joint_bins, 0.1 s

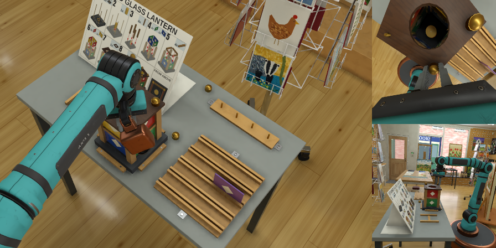R joints -13 -14 105 0 89 143, 501 99 214, 0 0 -100, 77 -64 0, 24. Camera 78 -397 1172, 46 32 -83, 62 -78 4

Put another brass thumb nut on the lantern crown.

128 128 128 129 128 145 0
